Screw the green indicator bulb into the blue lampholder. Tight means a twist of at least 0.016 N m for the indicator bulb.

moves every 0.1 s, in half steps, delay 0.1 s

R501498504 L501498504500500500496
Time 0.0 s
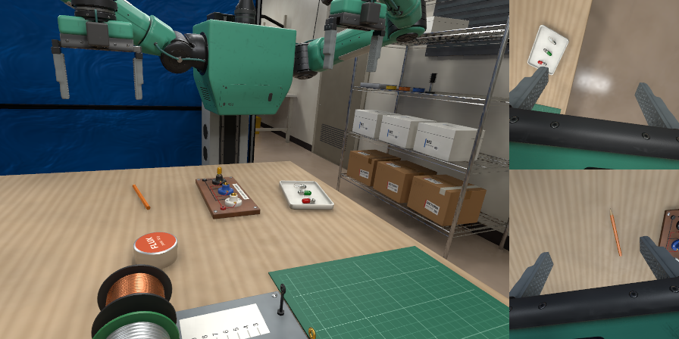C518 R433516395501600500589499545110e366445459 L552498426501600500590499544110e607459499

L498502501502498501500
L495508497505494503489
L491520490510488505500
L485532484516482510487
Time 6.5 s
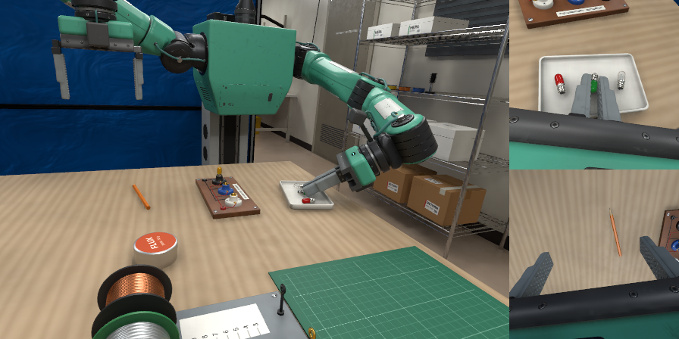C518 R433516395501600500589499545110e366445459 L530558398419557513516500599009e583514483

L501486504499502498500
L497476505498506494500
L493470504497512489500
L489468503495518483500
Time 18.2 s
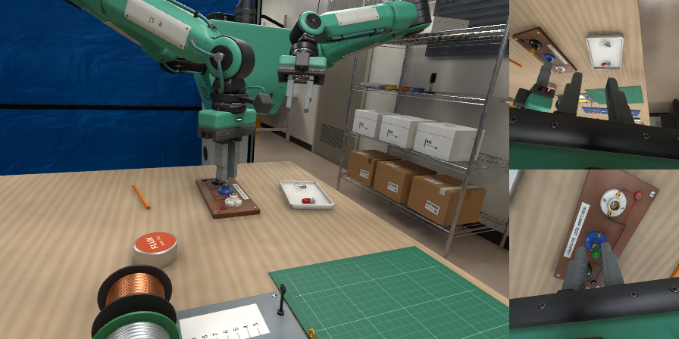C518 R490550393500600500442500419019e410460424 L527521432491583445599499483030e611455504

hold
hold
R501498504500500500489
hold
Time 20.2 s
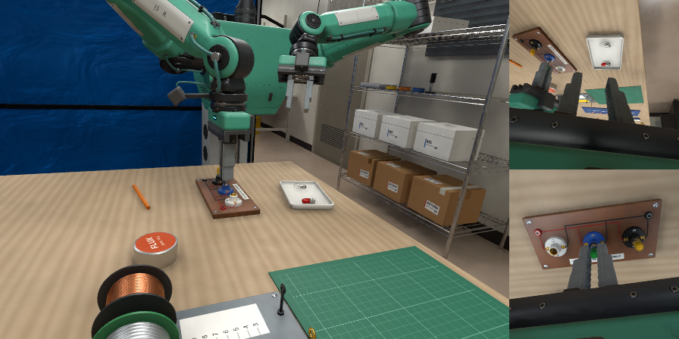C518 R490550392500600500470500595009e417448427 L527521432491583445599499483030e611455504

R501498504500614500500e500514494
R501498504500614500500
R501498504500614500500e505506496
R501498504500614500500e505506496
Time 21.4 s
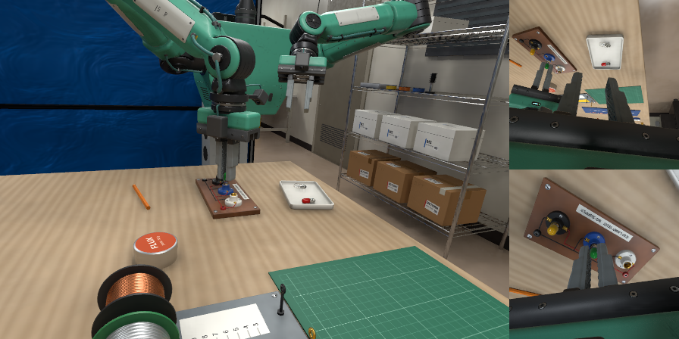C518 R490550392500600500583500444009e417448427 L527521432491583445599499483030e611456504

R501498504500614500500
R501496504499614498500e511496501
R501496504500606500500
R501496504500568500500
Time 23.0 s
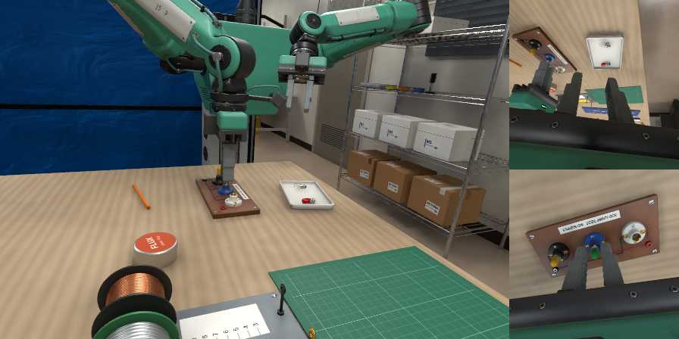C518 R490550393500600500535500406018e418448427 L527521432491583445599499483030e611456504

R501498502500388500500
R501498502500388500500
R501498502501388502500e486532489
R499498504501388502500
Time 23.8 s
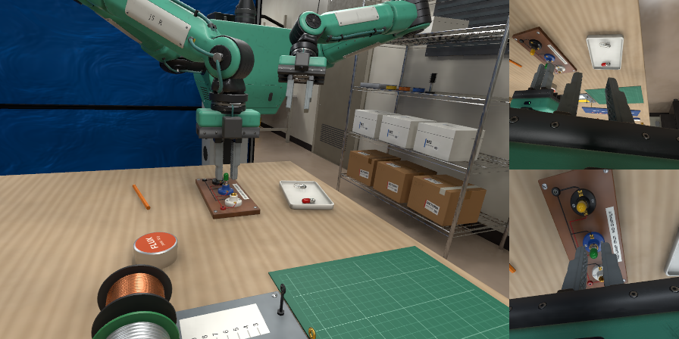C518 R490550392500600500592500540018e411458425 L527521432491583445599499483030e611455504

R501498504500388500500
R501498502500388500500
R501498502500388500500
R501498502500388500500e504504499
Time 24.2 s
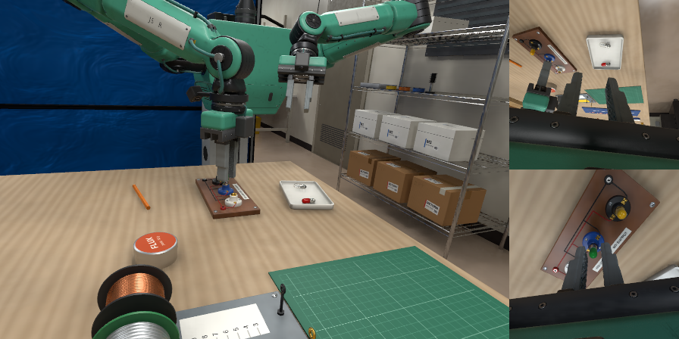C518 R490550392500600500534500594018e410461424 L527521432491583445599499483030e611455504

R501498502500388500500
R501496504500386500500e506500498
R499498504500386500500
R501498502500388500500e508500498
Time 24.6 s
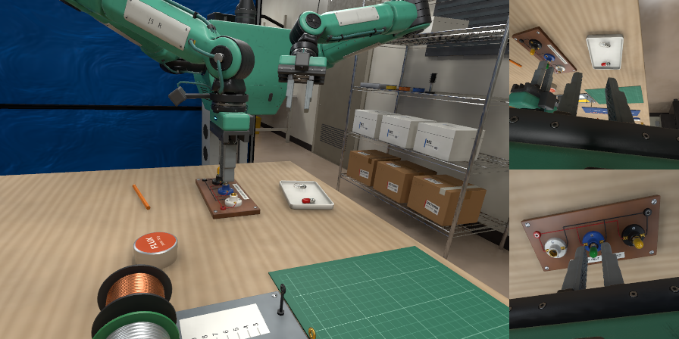C518 R490550393500600500455500589018e409461424 L527521432491583445599499483030e611456504

R501500502501388502500
R501496502500388500500e508496500
R499498502500388500500
R501496502500388500500e506502498
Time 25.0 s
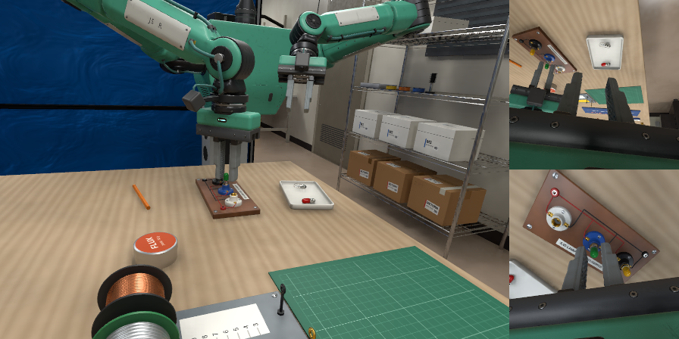C518 R490550392500600500404500529018e410461424 L527521432491583445599499483030e611456504

R501498504500388500500
R501498502500388500500e506500498
R501498502500386500500
R501496502500394500500e508500498
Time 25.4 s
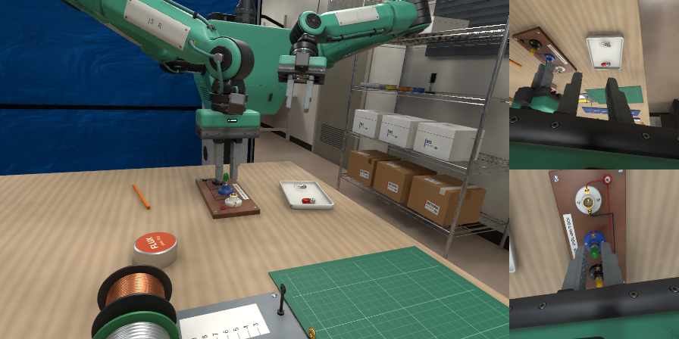C518 R490550392500600500413500451018e409461424 L527521432491583445599499483030e611456504

R499498504500432500500
R501498502500474500500
hold
R501498502500500500490
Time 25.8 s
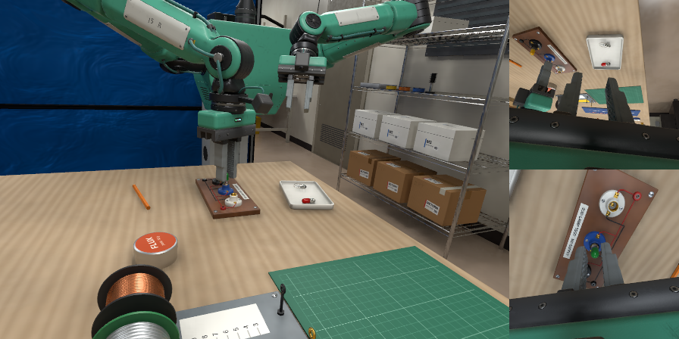C518 R490550392500600500440500420018e409461424 L527521432491583445599499483030e611456504

hold
hold
hold
R501498504500508500500
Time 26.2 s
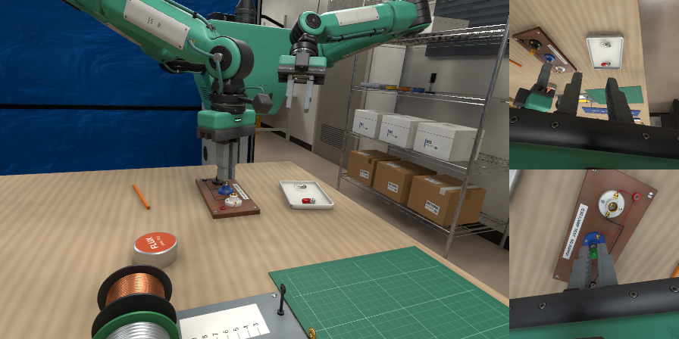C518 R490550392500600500440500420010e409461424 L527521432491583445599499483030e611456504

R501498504500546500500
R501498504500588500500
R501498504500610500500
R501498504500614500500
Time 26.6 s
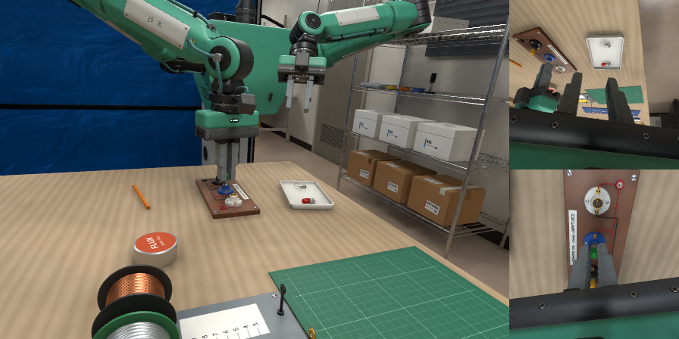C518 R490550392501600500413500452010e410459424 L527521432491583445599499483030e611455504

R501498504500614500500
R501498504501614502500
R501498504501614502500
R501498504498614501500
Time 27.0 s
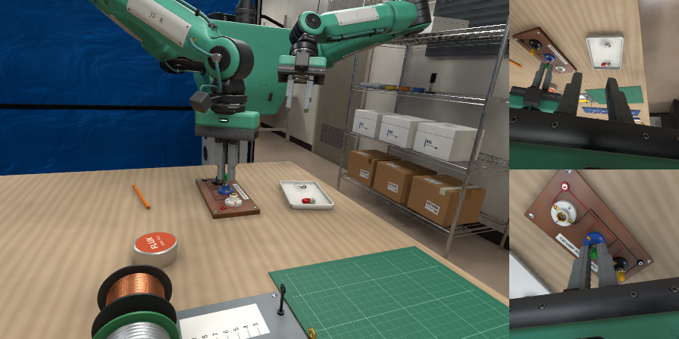C518 R490551392500600500405500531010e413455425 L527521432491583445599499483030e611456504

R501496504498614501500
R501496504500614500500
R501496504500614500500
R501496504500614500500e510500499
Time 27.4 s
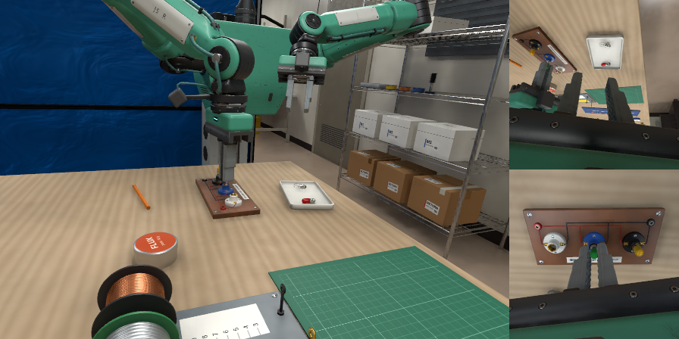C518 R490551392500600500458500591010e416450427 L527521432491583445599499483030e611456504

R501496504500614500500
R501496504500614500500e501508496
R501496504498614501500e505504496
R501496504500614500500e498512494
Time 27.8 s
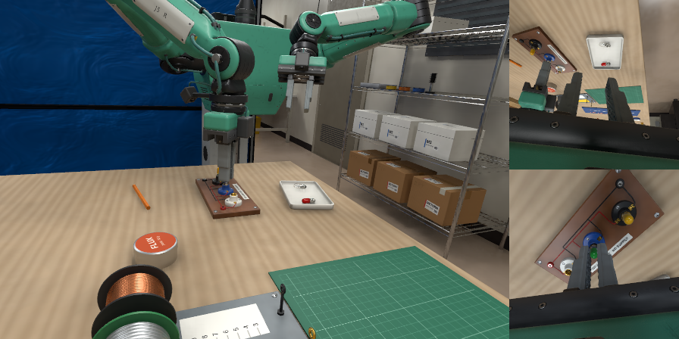C518 R490551392500600500538500592010e417448427 L527521432491583445599499483030e611456504

R501496504500614500500
R501496504500614500500e503506497
R501496504498614501500e503508497
R501496504499614498500e499510496
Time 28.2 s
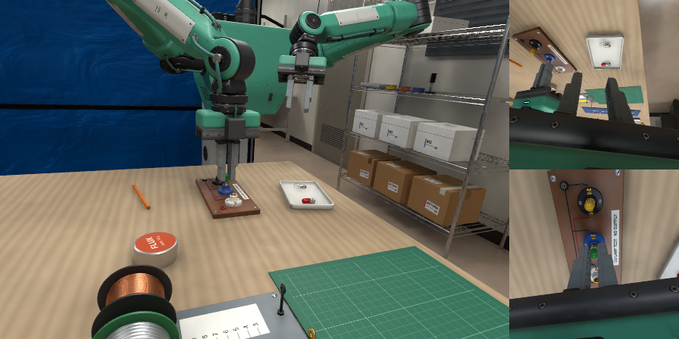C518 R490551392500600500594500535010e418448427 L527521432491583445599499483030e611455504

R501496504499614498500e503506497
R501496504500616500500e506502498
R501496504500616500500e503506497
R501496504500614500500 L501498504
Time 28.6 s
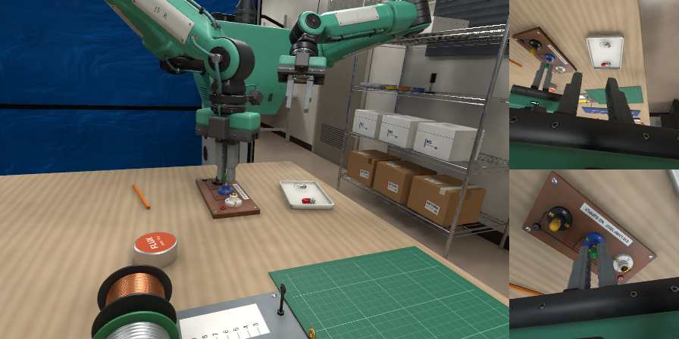C518 R490551392500600500589500454010e417449427 L527521432491583445599499483030e611456504

R501496504498614501500e503506497
R501496504498614501500
R501496502499614498500
R501496502499606498500e517488501
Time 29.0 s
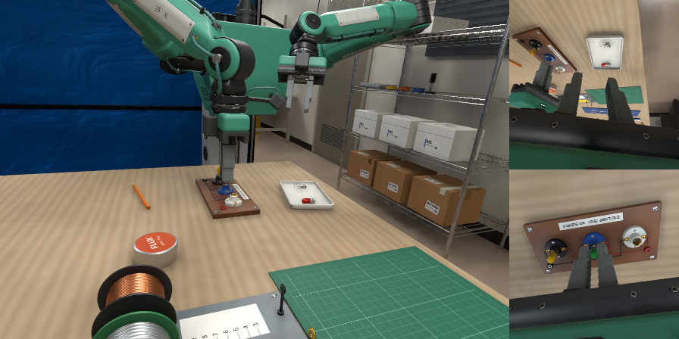C518 R490551392500600500527500404010e418448427 L527521432491583445599499483030e611456504

R501496504498568501500
R501496504498526501500
R501496504500504500500
hold
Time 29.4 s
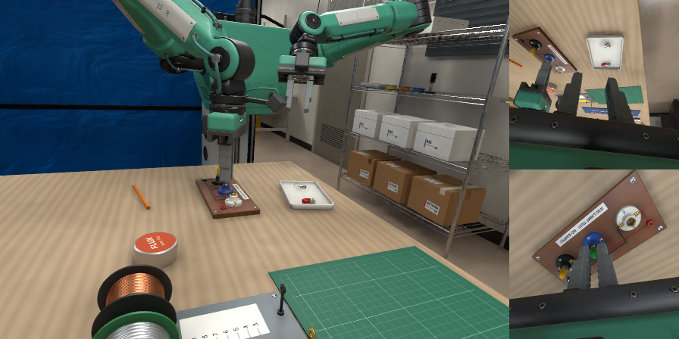C518 R490551392500600500486500401010e420446428 L527521432491583445599499483030e611455504

R501496504500500500509
hold
hold
hold
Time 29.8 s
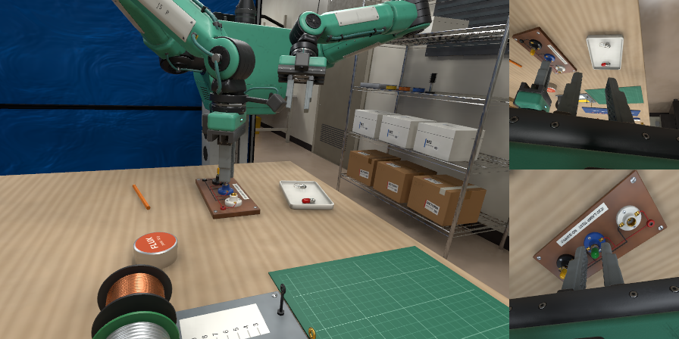C518 R490551393500600500486500401019e420446428 L527521432491583445599499483030e611455504

R500498500500492500500
R500498500500454500500
R499500502500412500500
R499500504501390502500
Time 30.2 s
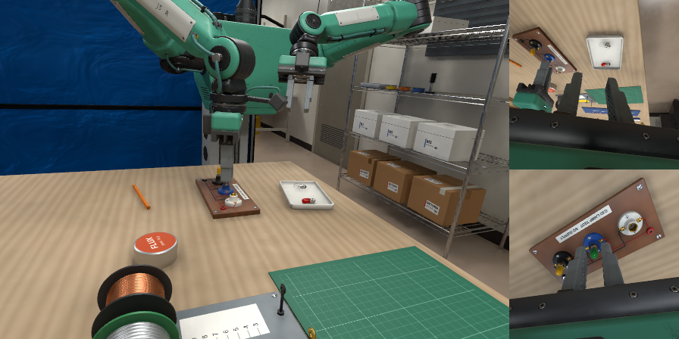C518 R490551392500600500508500400019e419447427 L527521432491583445599499483030e611455504

R499498502501386502500
R501498502502386499500e483534491
R501498502502386499500
R501498502500386500500
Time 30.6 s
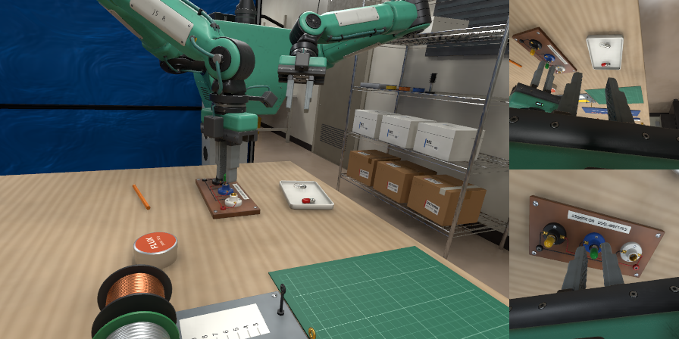C518 R490551392500600500578500438019e415452426 L527521432491583445599499483030e611456504

R501498504500386500500
R499498504500386500500
R501498504500386500500e491528492
R501498502501386502500
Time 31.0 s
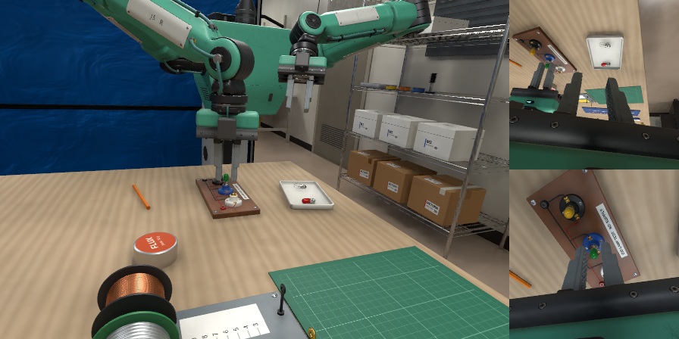C518 R490551392500600500599500515019e412457425 L527521432491583445599499483030e611456504

R501498502501386502500
R501498502500386500500
R501498504502386499500
R501498504502386499500e505506496
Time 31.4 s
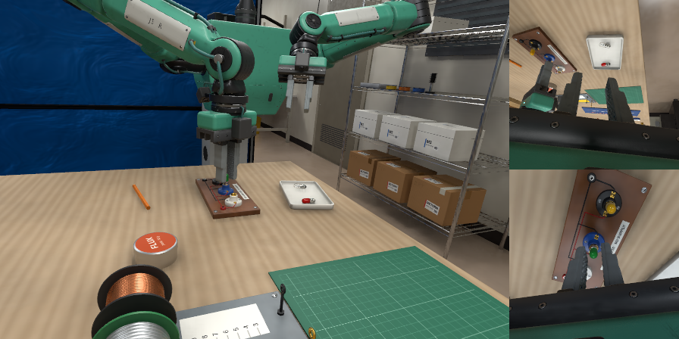C518 R490551392500600500556500583019e410460424 L527521432491583445599499483030e611456504

R501498502500386500500
R501496502500386500500e508496500
R499498502500386500500
R501496502500386500500e506500498
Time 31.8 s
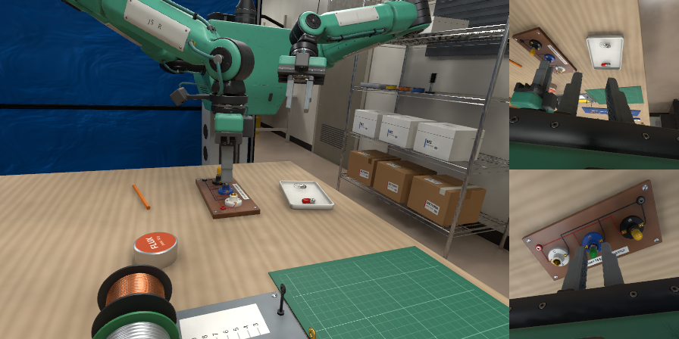C518 R490551392500600500477500597019e410461424 L527521432491583445599499483030e611456504

R501498502500386500500
R501498502500386500500e508500498
R499500502500386500500
R501496504500386500500e506496500
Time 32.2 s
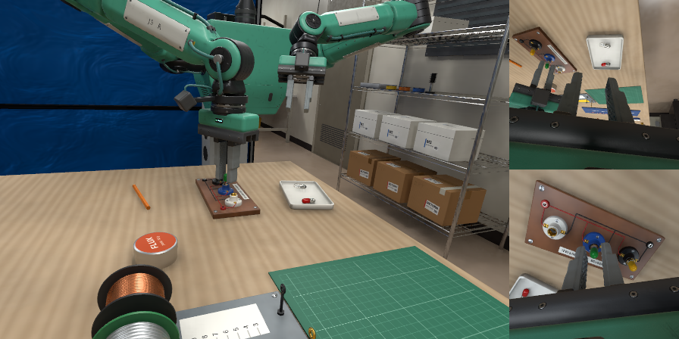C518 R490551392500600500413500550019e410461424 L527521432491583445599499483030e611456504

R501498504500386500500
R501496502500386500500e506500498
R501498502500386500500
R501498502500386500500e506500498
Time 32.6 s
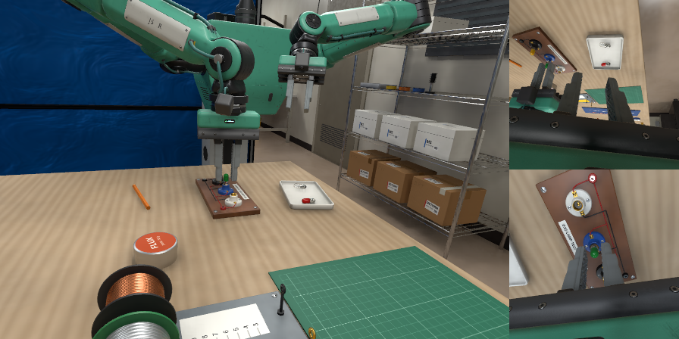C518 R490551392500600500405500470019e410461424 L527521432491583445599499483030e611456504

R501500504500392500500
R501496502500430500500
hold
hold
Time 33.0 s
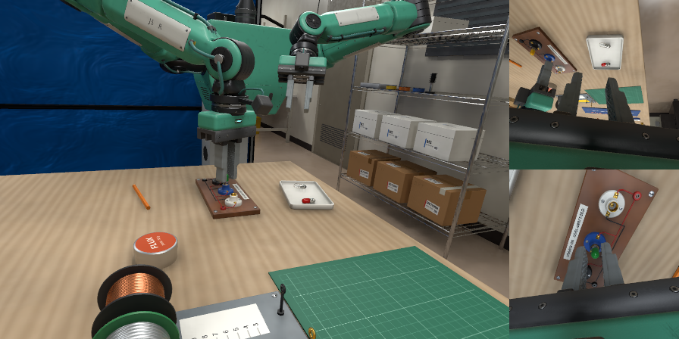C518 R490551392500600500440500420019e410461424 L527521432491583445599499483030e611456504

R501498502500500500490
hold
hold
R501498504
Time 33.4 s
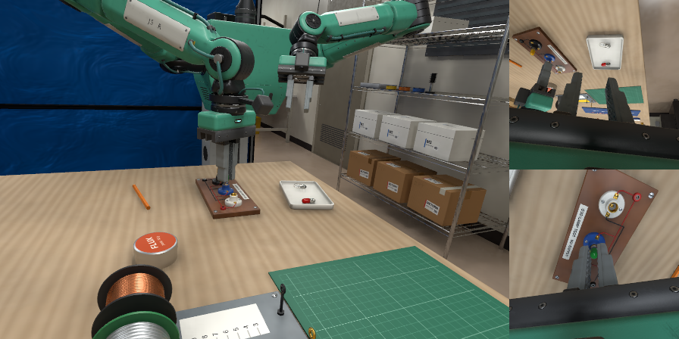C518 R490551392500600500440500420010e409461424 L527521432491583445599499483030e611456504

R501498504500508500500
R501498504500546500497
R501498504498588501500
R501498504498610501500
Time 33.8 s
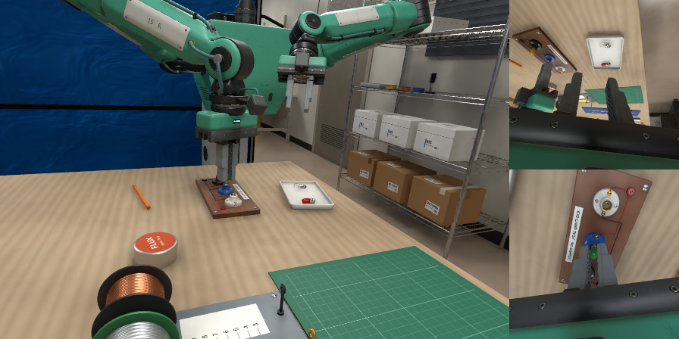C518 R490551392500600500424500435009e410461424 L527521432491583445599499483030e611456504

R501498504500614500500
R501498504500614500500
R501498504498614501500
R501498504498614501500
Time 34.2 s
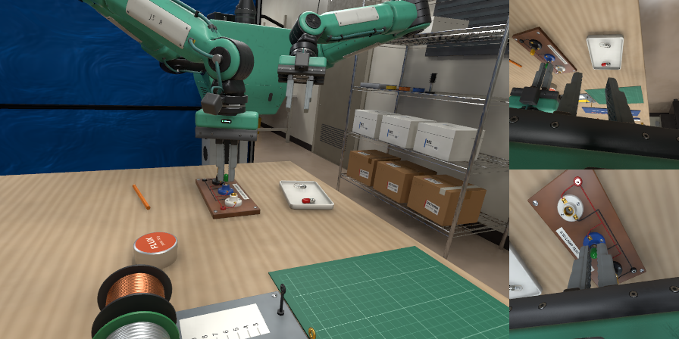C518 R490551392500600500401500511009e412457425 L527521432491583445599499483030e611456504

R501498504500614500500
R501498504500614500500
R501498504500614500500
R501498504500614500500e520486503
